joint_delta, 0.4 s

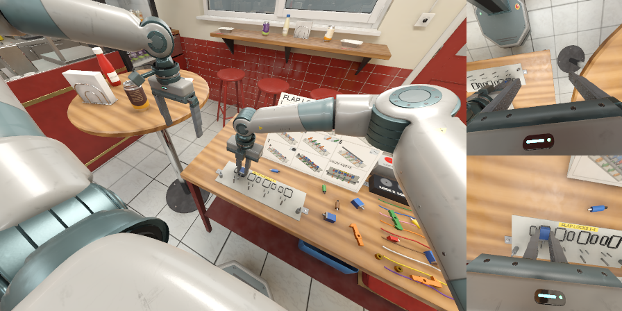R joints 97 -12 -111 86 -81 68 95, 495 195 27, 1 0 -100, 0 -100 0, 23. L joints -18 119 21 126 113 -75 43, 427 407 231, 0 0 -100, 0 100 0, 128. Torso joints 712. Base. Camera 120 39 576, 59 32 -74, 48 -88 0

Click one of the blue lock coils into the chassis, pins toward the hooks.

R496499498495501500496477 L497501501494503499495500 T498 B500500500
